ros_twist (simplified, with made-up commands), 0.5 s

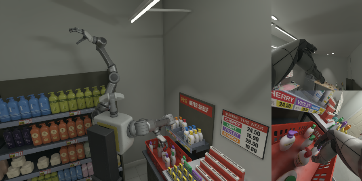R 563 -226 817, -5 -8 -100, -30 -95 9, 35, tips 14 25 134, 25 76 136, 7 76 135, -11 43 71. L 60 358 2043, -63 76 -17, 57 29 -77, 104, tips 9 10 133, 25 -112 135, 6 -113 135, -11 -113 131. Base. Camera -729 -760 1855, 81 54 -25, 54 -84 -7

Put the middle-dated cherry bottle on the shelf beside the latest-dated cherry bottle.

right_twist: {linear: {x: 0.016, y: 0.000, z: -0.023}, angular: {x: 0.00, y: -0.04, z: -0.12}}
right_gripper: {position: 0.035}
right_thumb: {thumb_x: 0.000, thumb_y: 0.000, thumb_z: 0.000}
right_index: {index_x: 0.000, index_y: 0.000, index_z: 0.000}
right_middle: {middle_x: 0.000, middle_y: 0.000, middle_z: 0.000}
right_ring: {ring_x: 0.000, ring_y: 0.000, ring_z: 0.000}
left_twist: {linear: {x: 0.000, y: 0.000, z: 0.000}, angular: {x: 0.00, y: 0.00, z: 0.00}}
left_gripper: {position: 0.104}
left_thumb: {thumb_x: 0.000, thumb_y: 0.000, thumb_z: 0.000}
left_index: {index_x: 0.000, index_y: 0.000, index_z: 0.000}
left_middle: {middle_x: 0.000, middle_y: 0.000, middle_z: 0.000}
left_ring: {ring_x: 0.000, ring_y: 0.000, ring_z: 0.000}
cmd_vel: {linear: {x: 0.000, y: 0.000}, angular: {z: 0.000}}
